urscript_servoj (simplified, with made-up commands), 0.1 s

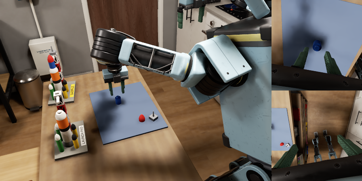R joints 122 8 -67 87 100 -115 84, 432 2 344, 0 0 -100, 0 -100 0, 110. L joints -37 129 33 99 107 -59 17, 488 387 81, 0 1 -100, -28 -96 -1, 44. Torso joints 455. Base. Camera -395 772 768, 71 -39 -58, -52 -85 -6
right: servoj([2.1208, 0.1353, -1.1645, 1.5175, 1.7536, -2.0038, 1.4605])
right: rq_move(0)
left: servoj([-0.6376, 2.2472, 0.5728, 1.7234, 1.8690, -1.0274, 0.2904])
left: rq_move(153)
set_torso([0.455])
set_base([0.000, 0.000, 0.0000])

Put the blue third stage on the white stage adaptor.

right: servoj([2.1204, 0.1347, -1.1650, 1.5152, 1.7529, -2.0037, 1.4589])
left: servoj([-0.6706, 2.2555, 0.5735, 1.7063, 1.8629, -1.0022, 0.2865])
set_base([0.000, 0.000, -0.0002])
